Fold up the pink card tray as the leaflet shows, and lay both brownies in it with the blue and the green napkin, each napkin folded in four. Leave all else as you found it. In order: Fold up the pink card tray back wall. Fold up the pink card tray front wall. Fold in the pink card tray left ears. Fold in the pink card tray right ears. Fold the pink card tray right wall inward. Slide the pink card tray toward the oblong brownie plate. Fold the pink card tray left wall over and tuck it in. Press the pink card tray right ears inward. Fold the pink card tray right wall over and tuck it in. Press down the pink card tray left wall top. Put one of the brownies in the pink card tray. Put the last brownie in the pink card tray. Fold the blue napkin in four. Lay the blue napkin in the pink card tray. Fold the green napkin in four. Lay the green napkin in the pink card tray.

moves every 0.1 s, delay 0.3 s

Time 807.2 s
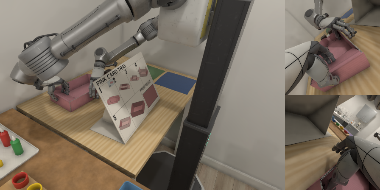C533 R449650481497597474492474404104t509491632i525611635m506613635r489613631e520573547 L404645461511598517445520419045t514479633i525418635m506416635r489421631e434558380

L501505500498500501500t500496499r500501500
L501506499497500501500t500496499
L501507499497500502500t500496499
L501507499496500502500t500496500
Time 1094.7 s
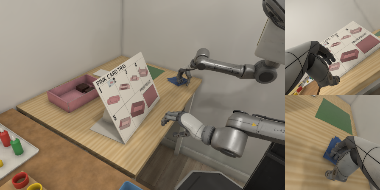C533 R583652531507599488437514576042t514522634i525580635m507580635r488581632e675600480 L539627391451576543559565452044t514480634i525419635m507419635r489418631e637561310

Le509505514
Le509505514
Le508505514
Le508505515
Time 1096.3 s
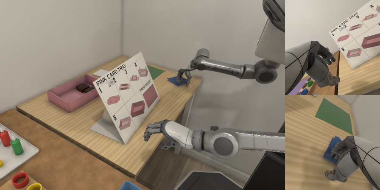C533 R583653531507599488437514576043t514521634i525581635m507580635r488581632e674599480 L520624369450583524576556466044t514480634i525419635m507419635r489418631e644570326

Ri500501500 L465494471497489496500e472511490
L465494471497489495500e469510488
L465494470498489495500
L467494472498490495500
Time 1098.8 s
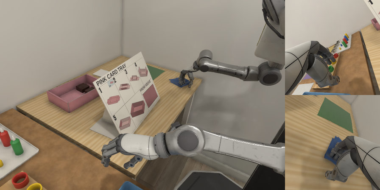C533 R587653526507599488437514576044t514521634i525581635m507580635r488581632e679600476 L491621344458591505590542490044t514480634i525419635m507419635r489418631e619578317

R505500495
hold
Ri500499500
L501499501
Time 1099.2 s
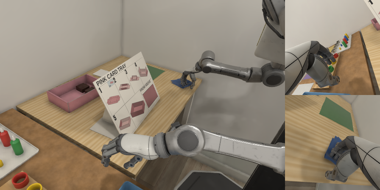C533 R589653523507599488437514576044t514521634i525581635m507580635r488581632e681600473 L491621344458591505590542490044t514480634i525419635m507419635r489418631e619578317

hold
R501502500i501500500
hold
R504502497
R506502494
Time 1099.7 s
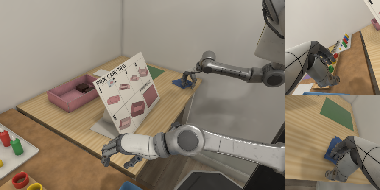C533 R590653523507599488437514576043t514521634i524580636m507580635r488581632e682600472 L491621344458591505590542490044t514480634i525419635m507419635r489418631e619578317

R507502492
R507502492m500501500
R508502492
R508502492
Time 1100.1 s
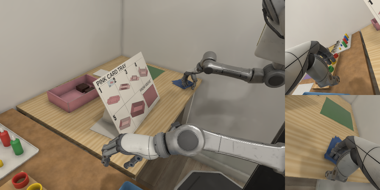C533 R591653521507599489437513576043t514521634i525581635m507580635r488581632e683601471 L491621344458591505590542490044t514480634i525419635m507419635r489418631e619578317

R508502492
R507502492
R507502492
R507502493
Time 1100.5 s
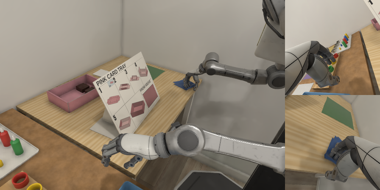C533 R593653518507599489437513576044t514521634i525581635m507581635r488581632e685601469 L491621344458591505590542490044t514480634i525419635m507419635r489418631e619578317

R505502495
hold
Ri499499500
hold
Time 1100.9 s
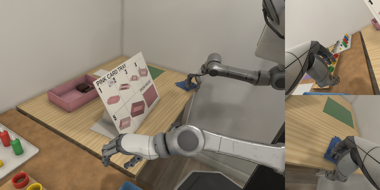C533 R596653515507599489437513576044t514521634i525581635m507581635r488581632e688600466 L491621344458591505590542490044t514480634i525419635m507419635r489418631e619578317

hold
R502497500
R501490500
R497484503
R492481507i501501500e492499512
R487486514500498497500e483499521
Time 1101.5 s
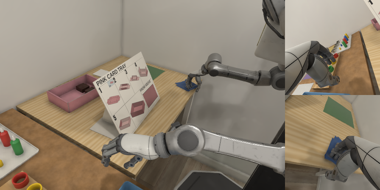C533 R596653515507599489437513576044t514521634i524580635m507581635r488581632e688600465 L491621344458591505590542490044t514480634i525419635m507419635r489418631e619578317

R483493521501497493500e475499528
R481497524501496492500
R480497524501496492500
R481497524501496492500
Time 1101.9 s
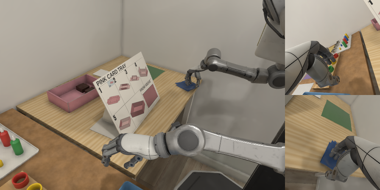C533 R593646518509599489436514576044t514521634i525581635m507581635r488581632e685600470 L491620344458591505590542490044t514480634i525419635m507419635r489418631e619578317

R482497523502496492500
R482498523502496492500
R483499522502497492500
R489504514501498495500
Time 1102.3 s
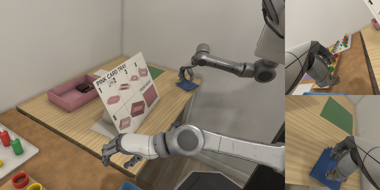C533 R585645528522597491434522572044t514521634i525581635m507581635r488581632e672599483 L491621344458591505590542490044t514480634i525419635m507419635r489418631e619578317

R496509504
R501513499
R502513499t500499500i500501500m500501500r500501500 L502499499
R502509500
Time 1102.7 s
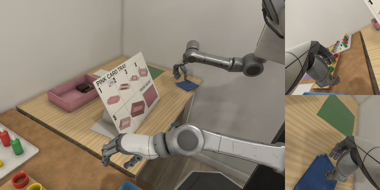C533 R579646537532594493434528570044t514521634i525581635m507581635r488581632e661596491 L491621344458591505590542490044t514480634i525419635m507419635r489418631e619578317

R501505500t500498500i500501500m500501500r500502500
R501503500m500501500
R501503500
hold
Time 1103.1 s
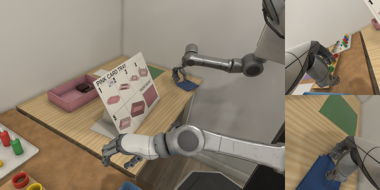C533 R579651537532594494433527569045t514520634i525582635m507582635r488581632e661596490 L491621344458591505590542490044t514480634i525419635m507419635r489418631e619578317

Ri500501500
hold
Ri500502500
hold
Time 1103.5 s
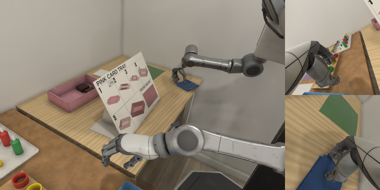C533 R578652537532595494433527569047t513519634i525581635m507583635r488583632e661596490 L491621344458591505590542490044t514480634i525419635m507419635r489418631e619578317

R501500497
R502500495
R502500494i500502501
R501500494
R501501494
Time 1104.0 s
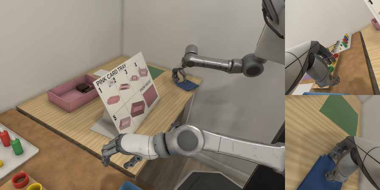C533 R578652536532595494433527569047t513519634i525582635m507583635r488583632e661596490 L491621344458591505590542490044t514480634i525419635m507419635r489418631e619578317

R501501495
R502501495
R502501494i501500500
R502501494
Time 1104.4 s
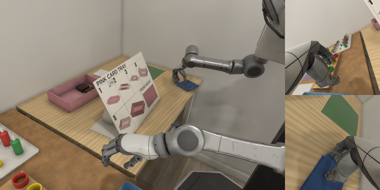C533 R579652534532595494433527570048t513519634i524583636m507583635r488583632e661596489 L491621344458591505590542490044t514480634i525419635m507419635r489418631e619578317

R501501494
Ri501500500
hold
R502501499
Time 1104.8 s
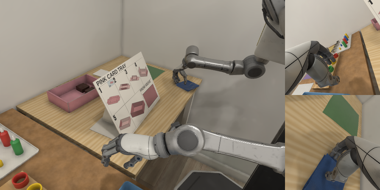C533 R579652532532595494433527570048t513519634i524583636m507583635r488583632e662597487 L491621344458591505590542490044t514480634i525419635m507419635r489418631e619578317

hold
R502501498
R502501497e503499505
R502501495i501500500e505498507
R503501495
R503501494
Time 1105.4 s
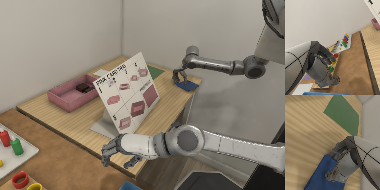C533 R579652531532595494433527570048t513519634i525583635m507583635r488583632e662597487 L491621344458591505590542490044t514480634i525419635m507419635r489418631e619578317

R503501494
R502500494
R501495496
R501488498
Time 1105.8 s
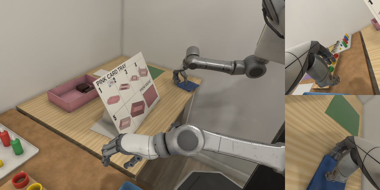C533 R579652530532595494433527570048t513519634i525583635m507583635r488583632e663597488 L491621344458591505590542490044t514480634i525419635m507419635r489418631e619578317

R506479496i499500500
R513476492
R511484493
R505494497
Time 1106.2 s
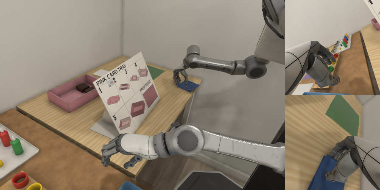C533 R579649528532595494433527569048t513519634i526583635m507583635r488583632e664597488 L491621344458591505590542490044t514480634i525419635m507419635r489418631e619578317

hold
hold
R501500500
hold
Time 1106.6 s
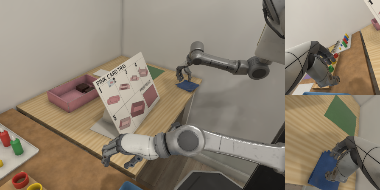C533 R582643526532595494433527569048t513519634i525583635m507583635r488583632e667598486 L491621344458591505590542490044t514480634i525419635m507419635r489418631e619578317

hold
hold
hold
R498506505
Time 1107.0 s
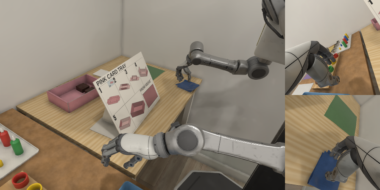C533 R582643526532594494433527569048t513519634i525583635m507583635r488583632e666597487 L491621344458591505590542490044t514480634i525419635m507419635r489418631e619578317

R495511510
R493513512
R494513511t500499500i500501500m500501500r500501500
R497511507
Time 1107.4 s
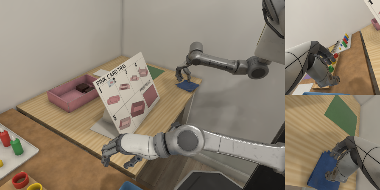C533 R582645527532594494433527569048t513519634i525583635m507583635r488583632e666597487 L491621344458591505590542490044t514480634i525419635m507419635r489418631e619578317

R500508503t500498500m500502500r500502500
R501506500i500501500
R501505499
R502503497
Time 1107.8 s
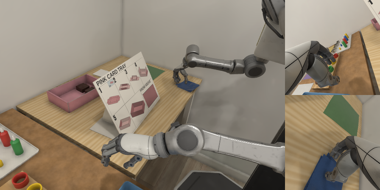C533 R579651531533594494433528569049t513518634i525584635m507584635r488584632e663596489 L491621344458591505590542490044t514480634i525419635m507419635r489418631e619578317

R503502496
R503502494
R504502494i501501500
R504502493
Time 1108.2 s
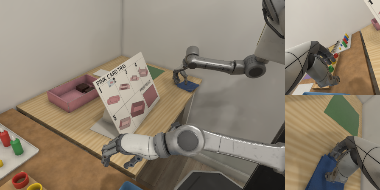C533 R579652531532595494433527570051t513517634i524584635m507585635r488585632e663597489 L491621344458591505590542490044t514480634i525419635m507419635r489418631e619578317

R504502493
R504502493
R504502494
Ri502500501
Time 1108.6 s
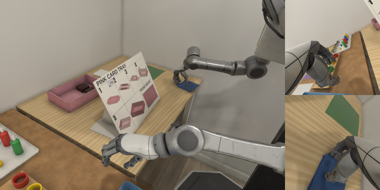C533 R580652529531595494433526570052t513517634i524585635m507585635r488585632e664597487 L491621344458591505590542490044t514480634i525419635m507419635r489418631e619578317

hold
hold
hold
R502499499
R502496499
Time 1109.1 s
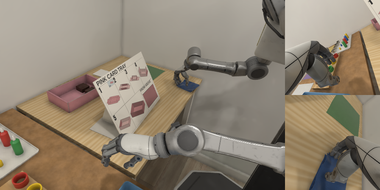C533 R580652528531595495433526570052t513517634i525585636m507585635r488585632e665598486 L491621344458591505590542490044t514480634i525419635m507419635r489418631e619578317

R502493499
R502491500500500501500i499499500
R506493502502499505500
R510495505504499509500e524501499
R511495506505499511500
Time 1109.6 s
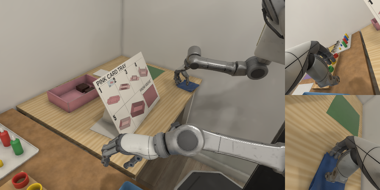C533 R580650527532595494433527569052t513517634i526585636m507585635r488585632e665598486 L491621344458591505590542490044t514480634i525419635m507419635r489418631e619578317

R511496506505499512500
R511497506505499512500
R511497506505498512500
R511497505505498512500
